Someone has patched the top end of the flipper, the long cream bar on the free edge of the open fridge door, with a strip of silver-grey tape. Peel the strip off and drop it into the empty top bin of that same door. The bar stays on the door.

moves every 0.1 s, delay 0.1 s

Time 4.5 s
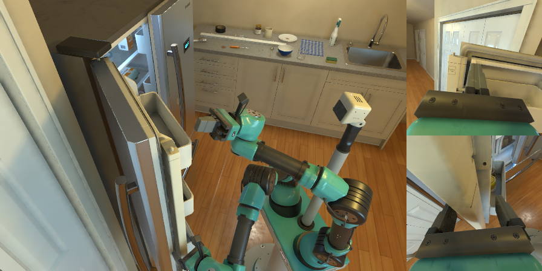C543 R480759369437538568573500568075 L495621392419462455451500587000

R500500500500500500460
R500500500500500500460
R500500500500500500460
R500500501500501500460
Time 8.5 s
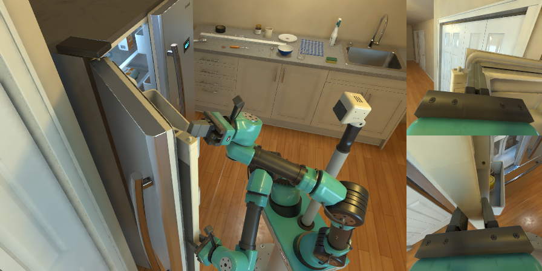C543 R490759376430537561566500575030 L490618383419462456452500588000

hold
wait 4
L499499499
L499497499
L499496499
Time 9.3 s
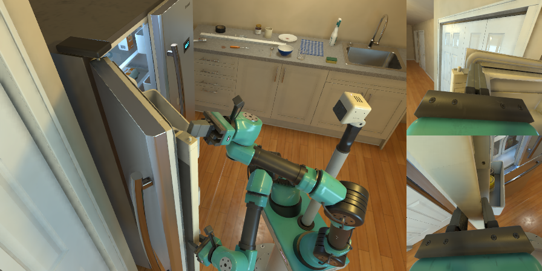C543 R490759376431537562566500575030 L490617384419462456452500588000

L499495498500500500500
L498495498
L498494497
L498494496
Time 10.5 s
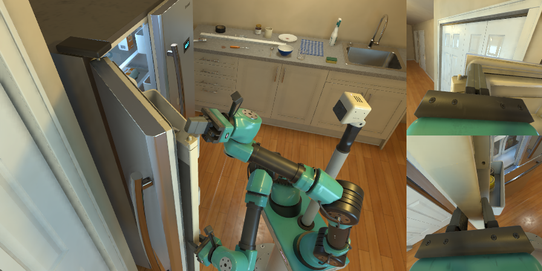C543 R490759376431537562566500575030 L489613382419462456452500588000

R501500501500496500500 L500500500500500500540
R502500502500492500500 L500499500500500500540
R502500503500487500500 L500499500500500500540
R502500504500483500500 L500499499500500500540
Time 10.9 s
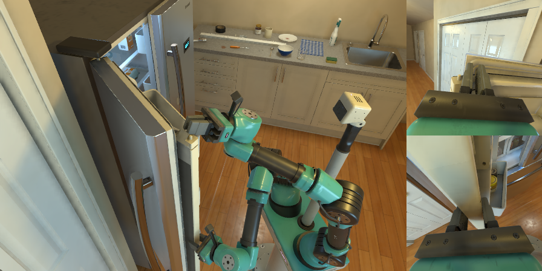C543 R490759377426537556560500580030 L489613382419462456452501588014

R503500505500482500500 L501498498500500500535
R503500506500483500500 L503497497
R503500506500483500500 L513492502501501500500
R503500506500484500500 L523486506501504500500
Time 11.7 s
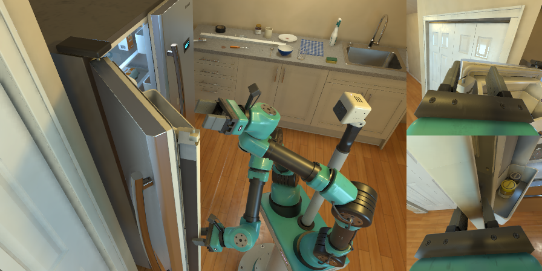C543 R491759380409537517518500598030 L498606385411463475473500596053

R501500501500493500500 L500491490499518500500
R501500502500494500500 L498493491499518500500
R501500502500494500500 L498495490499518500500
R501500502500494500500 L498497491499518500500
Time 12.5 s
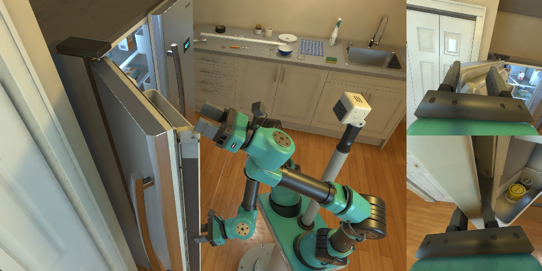C543 R491759382407537499499500600030 L497602378410463523524503597053

R500500502500493500500 L501504491500519500500
R500500502500493500500 L501505492500518499500
R500500502500493500500 L501506492500518500500
R500500502500493500500 L501507492501518500500
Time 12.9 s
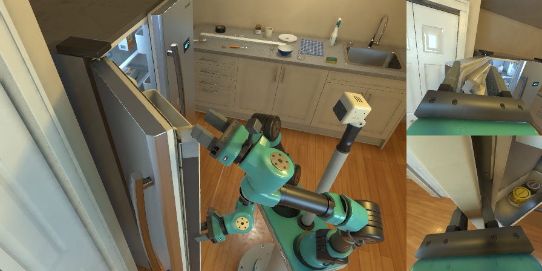C543 R491759382408538489488500599030 L497604374420464548550502586053

R500500503500492500500 L500507493502518500500
R500500503500491500500 L499508494502518501500
R500500503500491500500 L497510496503518502500
R500500503500492500500 L497511497504518502500
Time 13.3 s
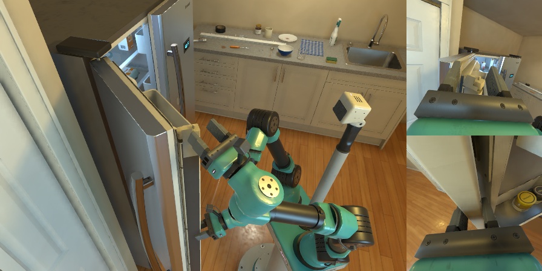C543 R491759383411538476474500597030 L497608371436462567572501569053

R500500503500493500500 L496513497505517502500
R500500502501496500500 L496514496505517502500
L497515495503516502500
R500500500500500500500 L498514494502513502500
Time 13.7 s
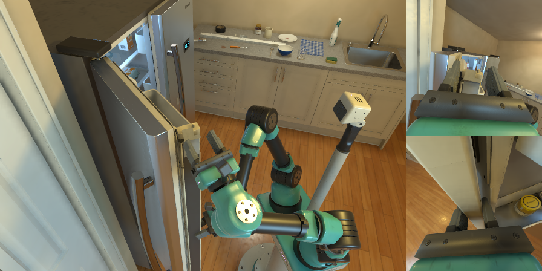C543 R491759384413538467465500594030 L495614369456455578587499548053

L501511495502510502500
L500508496501507501500
L501503498
L500501499500501500500
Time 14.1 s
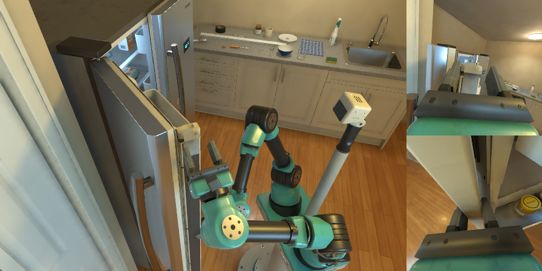C543 R491759384413538467465500594030 L496618367468453582593500536053

L501500500
hold
L499500502
L496500510
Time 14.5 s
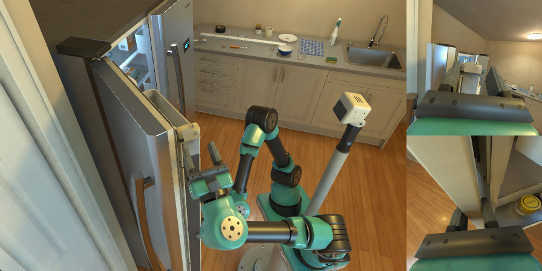C543 R491759384413538467465500594030 L496618367468453582593500536053

L493500518
L493500520
L494501516
L496500512
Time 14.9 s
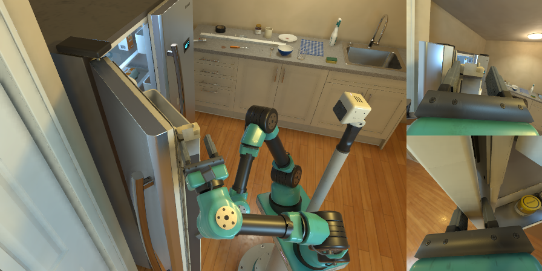C543 R491759384413538467465500594030 L493618374468453582593500536053

L496500509
L497500506
L498500504
L500500502
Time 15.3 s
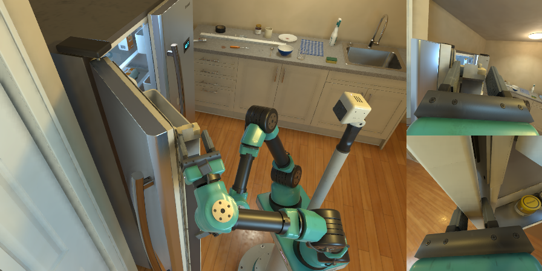C543 R491759384413538467465500594030 L492618378468453582593500536053

hold
hold
hold
L500500500500500500494
hold
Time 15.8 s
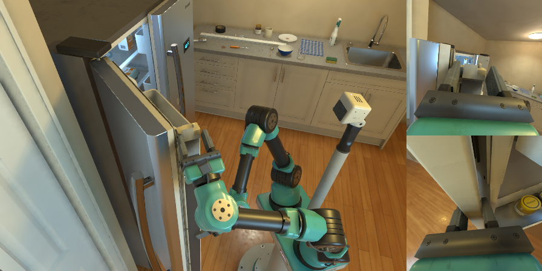C543 R491759384413538467465500594030 L492618378468453582593500536053

L500500500500500500494
L500500500500500500494
L500500500500500500494
L499500500
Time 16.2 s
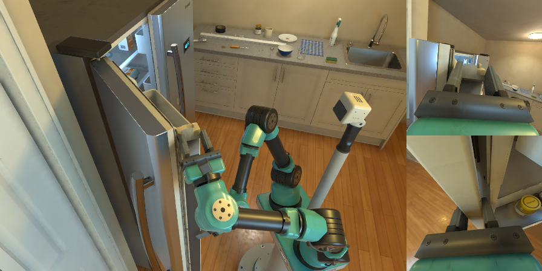C543 R491759384413538467465500594030 L492618378468453582593500536044

hold
L499500500500500500494
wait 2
L500500499
hold
L501500497
L501501496
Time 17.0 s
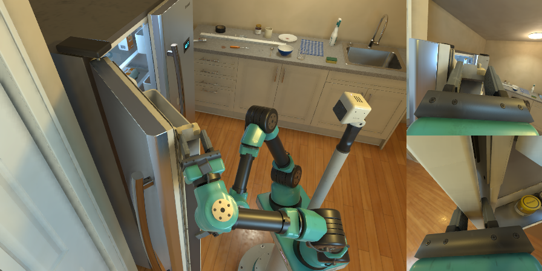C543 R491759384413538467465500594030 L492618378469453583593500536044

R500500501 L502502494
L503503493
L504505491
L505506490
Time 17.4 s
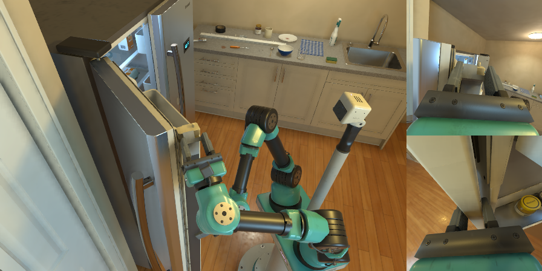C543 R491759384413538467465500594030 L493619376468453582593500536044

L506506488
L506507489
L505508489
L506508487
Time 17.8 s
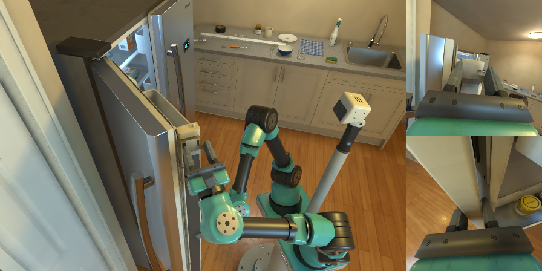C543 R491759384413538467464500593030 L495622371468453582593500536044

L506508488
L506507489
L504506491
L503504493
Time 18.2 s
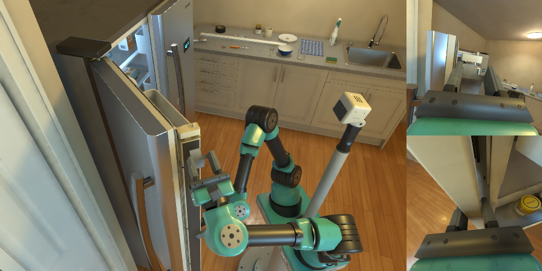C543 R491759384413538467464500593030 L497626366468453582593500536044

L501502496
hold
hold
L505492493500498500500
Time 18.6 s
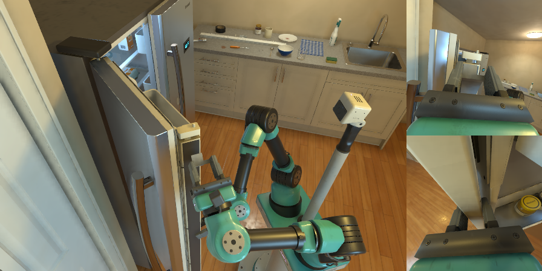C543 R491759384413538467464500593030 L498626364469453583593500536044

L510483487499496500500
L514470486499492500500
L514460490500488500500
R500500500 L513455499501484500500
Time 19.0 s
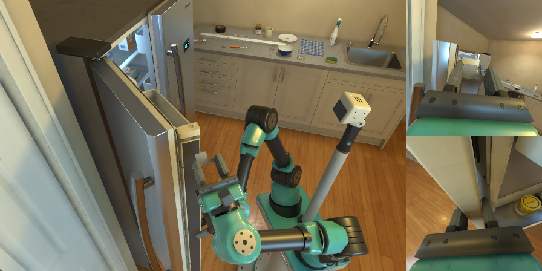C543 R491759384413538467464500593030 L501619360463454581591500542044

L507457507503482500500
L503461514504482500500
L500466517505483500500
L498471519505483500500
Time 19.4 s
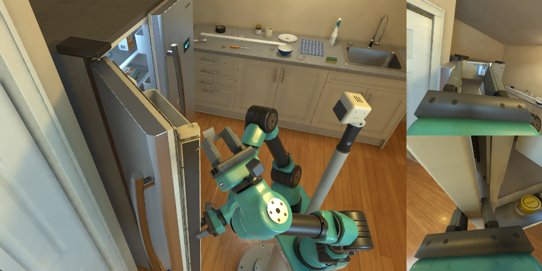C543 R491759384413538467464500593030 L505599363442451565575498566044

L497475521505483499500
L495480522506483498500
L494485523506483497500
L493490526505483496500
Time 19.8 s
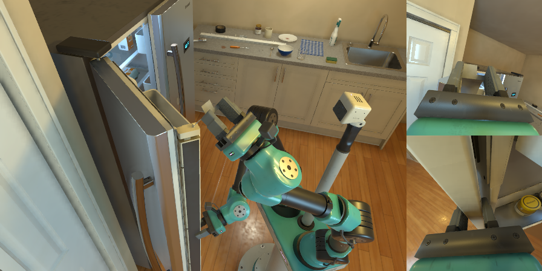C543 R491759384413538467465500594030 L504589371429447547559492580044

L493494527505483496500
L492499530504483495500
L491505532503483494500
L490510536502483493500
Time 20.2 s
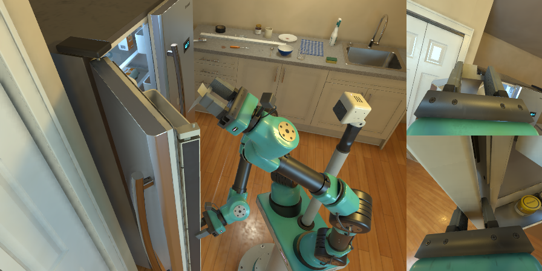C543 R491759384413538467465500593030 L501586383417450523536483592044

L490515538501484493500
L488520540500485493500
L485524540498486493500
L481528541496489494500
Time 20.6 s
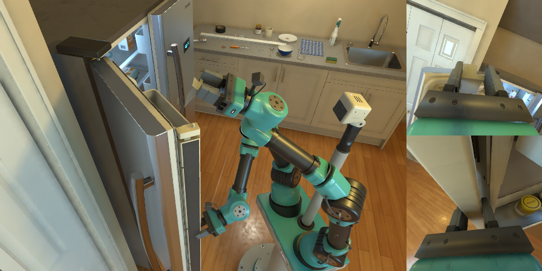C543 R491759384413538467465500593030 L496592399409458501510479597044

L479529536495492495500
L473531531494495496500
L469531525493499496500
L469529514492503497500
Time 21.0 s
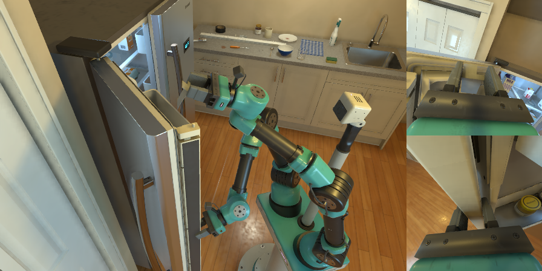C543 R491759384413538467464500593030 L487605415407465491496486599044

L473524505492505498500
L478519499493506498500
L486512498495505498500
L494505497
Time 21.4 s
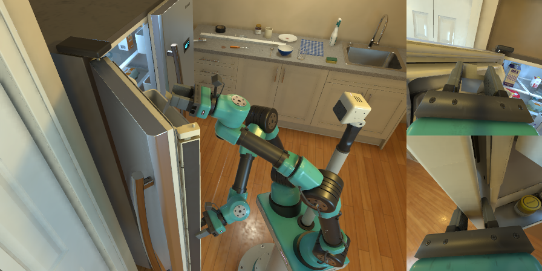C543 R491759384413538467465500593030 L474616419405469502502498600044

L498502500499501500500
L500501500
hold
hold
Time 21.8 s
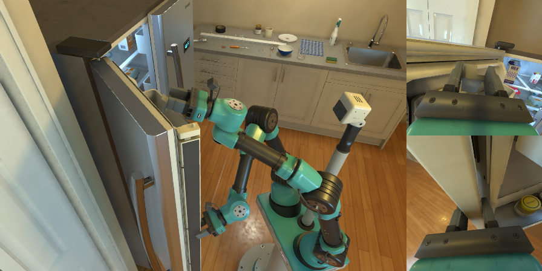C543 R491759384413538467465500594030 L473617419405469504504500600044

L500500500500500500526
hold
hold
hold
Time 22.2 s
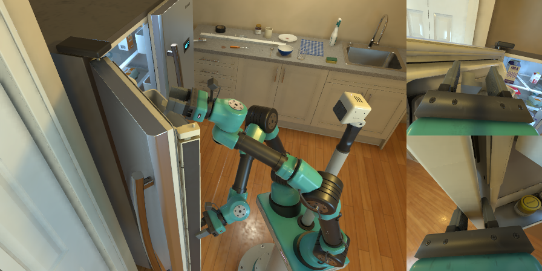C543 R491759384413538467465500594030 L473617418405469504504500600058

hold
hold
hold
hold
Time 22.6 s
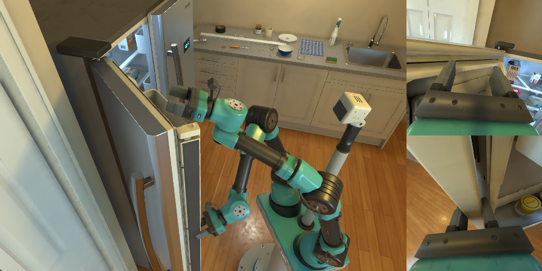C543 R491759384413538467465500594030 L473617418405469504504500600070

hold
hold
hold
R499500499500503500500 L501500500
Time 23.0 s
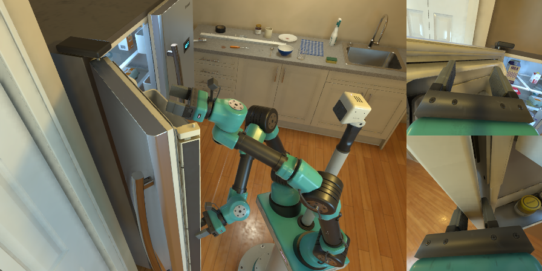C543 R491759384413538467465500594030 L473617418405469504504500600070

R499500498500505500500 L503500500
R498500496500508500500 L505500499
R498500494500511500500 L506500500
R496500493500515500500 L508500499
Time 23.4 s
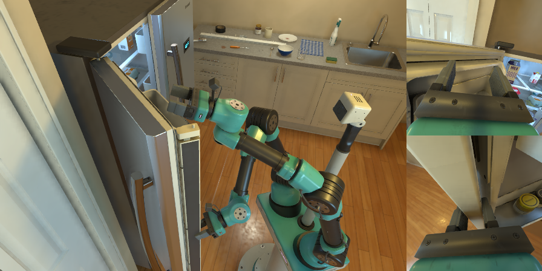C543 R491759383411538475473500596030 L475617418405469503504500600070

R496500492500516500500 L510500500
R496500492500517500500 L510499499
R496500492500517500500 L509500500
R495500492500517500500 L510500500
